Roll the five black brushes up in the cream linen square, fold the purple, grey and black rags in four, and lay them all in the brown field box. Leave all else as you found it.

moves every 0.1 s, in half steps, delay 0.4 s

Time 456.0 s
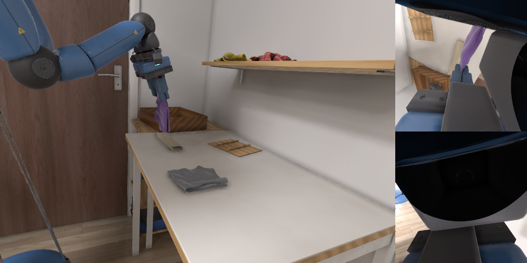C515 R475527448530593519580464548004e413506380 L464527474530593519420536451007e376508452

B501502500
B505506502
B509513504
R500500504 B514519505
B518526506
B522531508
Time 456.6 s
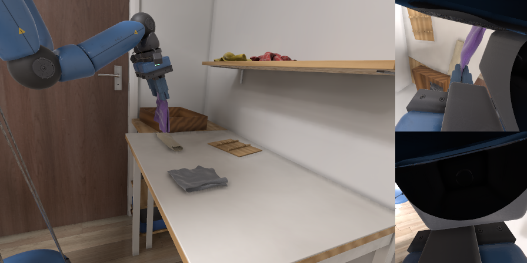C515 R475527448530593519580464548004e413506380 L464527474530593519420536451007e376508453

B526536510
B529540511
B531544512
B532546513
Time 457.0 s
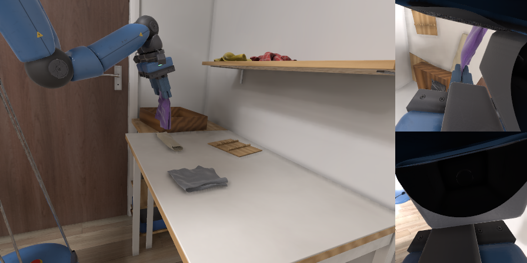C515 R476527462530593520579464550004e414507391 L464527487530593520421536450007e376508462

B533548513
B534549513
B535549513
B534548513
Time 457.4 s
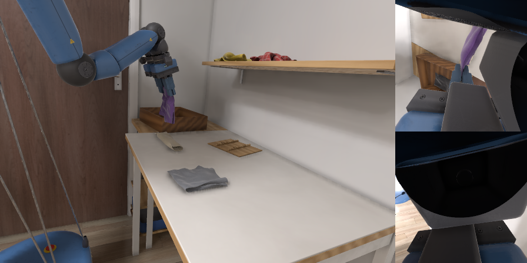C515 R477527488529593521577464552004e418507414 L465527514529593521423536447007e378508485

B533546513
B531544513
B529541511
B526537510
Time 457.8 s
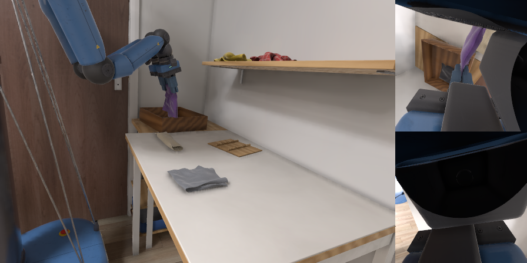C515 R477527520529593522575464556004e421506443 L464527545528593522425536444007e378508512

B523532509
B519526507
B514520505
B510514504
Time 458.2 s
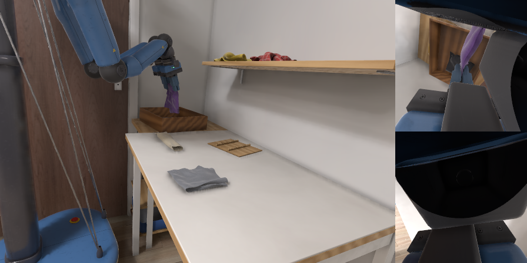C515 R476527548528593523573464558004e423506470 L462527572527593523427536441007e377508537

B506508502
hold
hold
hold
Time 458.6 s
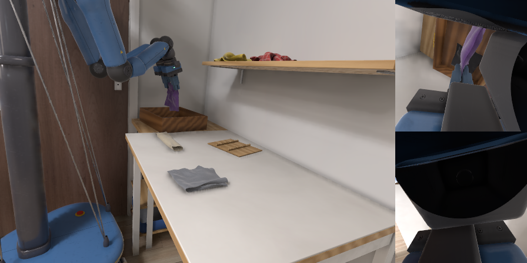C515 R475527564527593523572464560004e423506486 L460527588527594523428535440007e376508552

hold
L499500502
hold
hold
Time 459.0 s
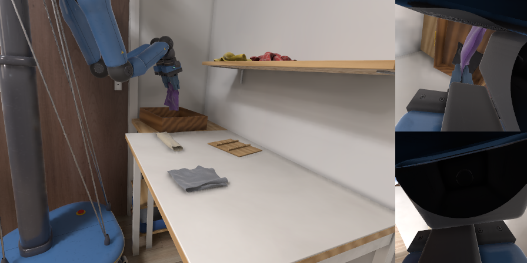C515 R475527565527593523572464560004e423506489 L460527589527593523429536440007e376508554

hold
hold
R506500505 L506500505
R515500514501500498500 L513500512501500498500
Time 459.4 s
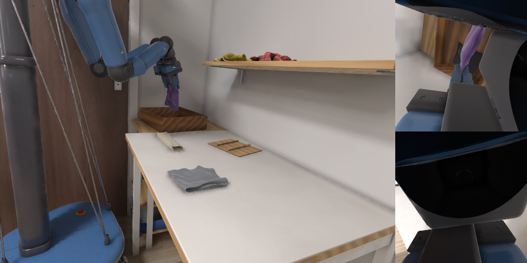C515 R475527565527593523572464560004e423507488 L460527589527593523429536440007e376508554

R526502522 L525502521
R534504528502498497500 L533504529501498498500
R542506534 L541506535502498497500
R544506535502498497500 L542506534504498495500
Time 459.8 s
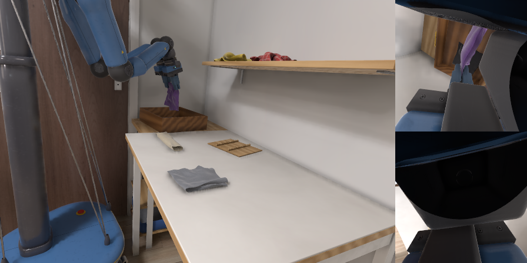C515 R476527566527593524572464560004e424506489 L461527590527593524429536440007e376508555

R542506534504498495500 L541506533
R537506530504498495500 L537506530502498497500
R533508527502500497500 L533508527502498494500
R531510523502500497500 L529512521502500494500
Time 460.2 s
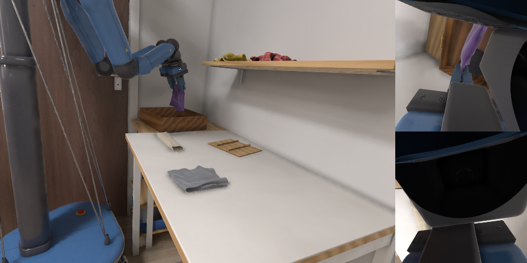C515 R484528573529592525570462560004e428503493 L469528596528592525430538440007e381506557

R529516521504500495500 L529516521504500495500
R529518521504500495500 L531518523504500495500
R529522521501500496500 L529520521502500497500
R529522521502500497500 L527522520502500497500
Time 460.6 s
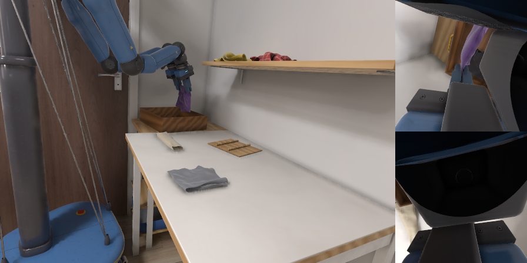C515 R492530579531591527569459560004e432499498 L477530603531591527432541439007e387502560

R524524518504500495500 L524526518502500497500
R521526515 L521526515502500497500
R516526512 L516524512502500497500
R514524508501500498500 L513524510
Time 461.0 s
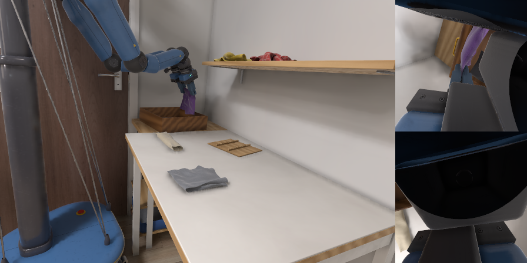C515 R499535584534590528568456559004e435497501 L483535608533590529433544440007e390500562

R510526507 L510524507
R506528505 L506526505
R505528504 L505528504
R503526502 L503526502
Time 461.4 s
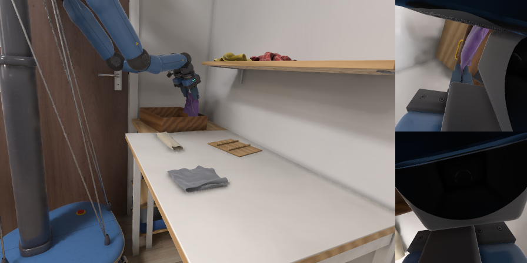C515 R503541587536589529567454558004e437494504 L488541611535589530434546441007e393498564

R502524501 L503522500
R500520500 L503518500
R498514499 L498512499
R494508495499498502500 L494508495
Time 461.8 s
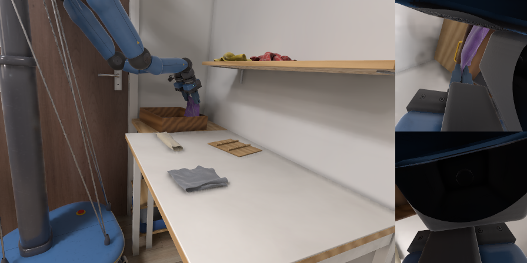C515 R505546588536588530567453558004e438493505 L489546612535589530434546441007e394497565

R487506490498498503500 L487508490499500502500
R484506488498500503500 L482506487498500503500
R481506486496500505500 L481504486496500505500
R479506485496500505500 L481504486496500505500
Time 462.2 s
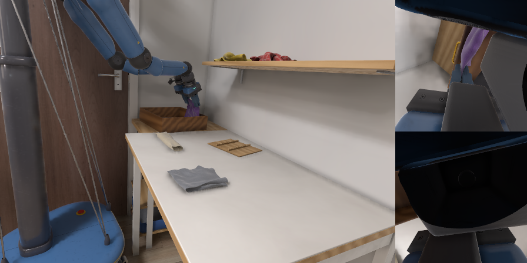C515 R505551588536588530567453558004e439492505 L489551612535589530434546441007e395496565

R478506486496500505500 L478504486496500505500
R480506487496500505500 L478506486496500505500
R482508487496500505500 L482508487496500505500
R482510487498500503500 L482510487496500505500
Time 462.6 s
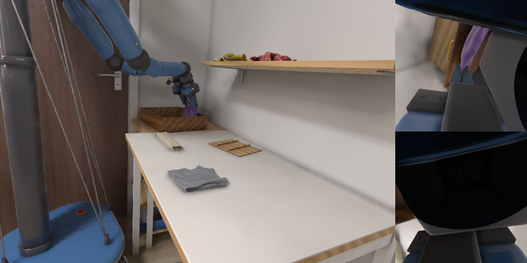C515 R502552586533590528567456559004e437494503 L486552610533590529433544441007e392498564

R482510487498500503500 L482510487498500503500
R482512487496500505500 L484510488498500503500
R484512488 L482512487498500503500
R484512488498500503500 L481512489498500503500
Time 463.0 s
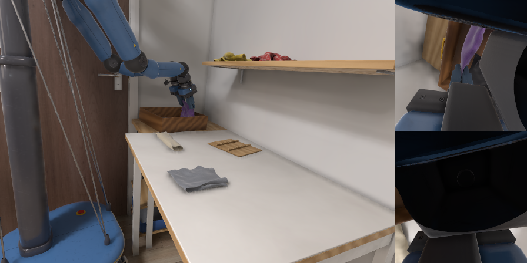C515 R497554583530592526569460560004e435496501 L481554606530592526431539439007e390500562

R482514487496500505500 L481514489496500505500
R482516487496500505500 L484514488496500505500
R483516490498500503500 L484516488498500503500
R483518490499500504500 L484516488498500503500
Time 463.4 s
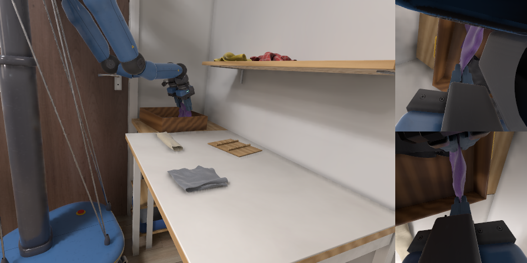C515 R494557580528593524570463561004e433498499 L478556604528593525430537439007e387502561

R482520487498500506500 L482518487496500505500
R482520487 L484520488
R484520488498500503500 L484522488498500503500
R486522489498500503500 L484522488496500505500
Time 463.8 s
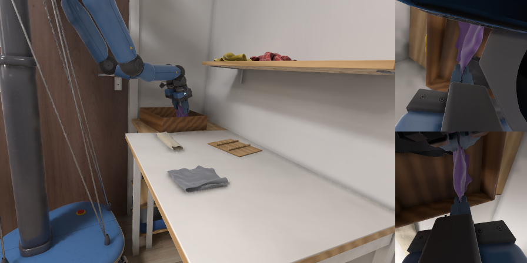C515 R489560578525594522571467562004e432500497 L474560601525594522429533438007e385503560

R486522489496500505500 L484520488
R486520489 L486520489499500504500
R484520491498500503500 L487518490499500504500
R486520489496500505500 L487518490498500503500
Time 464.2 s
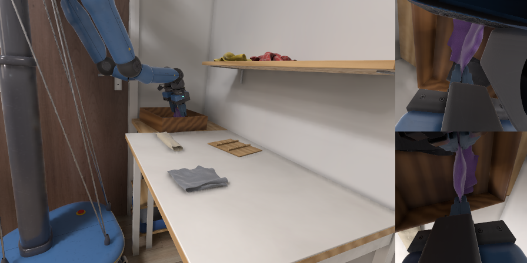C515 R486565575522595521572470562004e430501496 L470564599522595520428530437007e383505559

R487518490 L487518490496500505500
R487518490498498503500 L487518490
R489516492498498503500 L487516490498500503500
R489516492498500503500 L486516492498500503500
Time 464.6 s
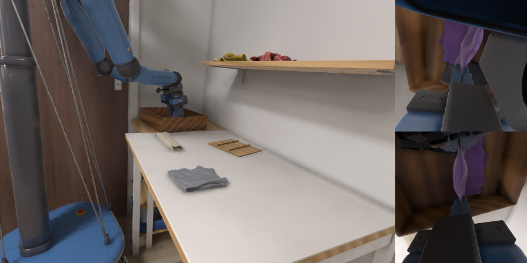C515 R483570573519596519573473563004e429502494 L467569596519596519427527437007e381505558

R489514492498500503500 L489512492
R487510490 L489510492499500502500
R487510490499500502500 L489508492
R487510490 L486510492499500502500
